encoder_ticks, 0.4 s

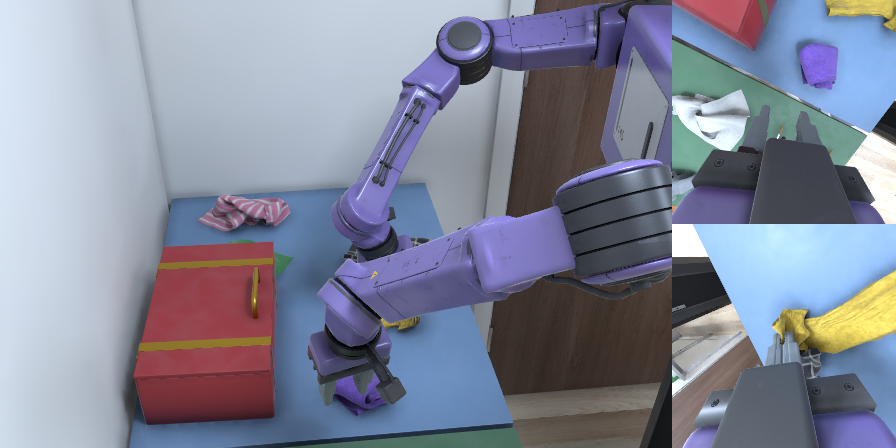R joints 86 6 55 69 -33 -85 -19, 430 -31 48, -42 -5 -90, 90 9 -43, 5. L joints 122 45 27 101 -49 -42 -23, 516 263 138, 12 -23 -97, -89 -47 0, 40. Torso joints 823. Base. Camera 435 950 890, 10 -82 -57, -99 -11 -2
3030,2115,2670,2836,1667,1078,1829,5,3438,2560,2350,3201,1494,1565,1786,40,823,0,0,2048

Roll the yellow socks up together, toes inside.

2890,1959,2686,2426,1890,755,1784,0,3438,2560,2350,3201,1495,1565,1786,40,823,0,0,2048
